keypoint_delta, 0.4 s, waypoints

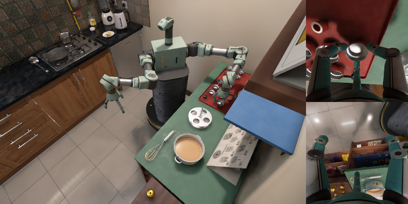R -320 881 708, 0 100 0, 98 0 18, 142, tips 0 -82 147, 71 41 147, -71 41 147. L 487 1029 821, 0 100 0, -7 0 -100, 55, tips 0 35 147, 31 -18 147, -30 -17 147. Base. Camera 1069, -5 77 63, 100 6 0

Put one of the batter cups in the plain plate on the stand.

R500500500 L500483500500500517498500483t500491497i488506496m512506496 B500500500
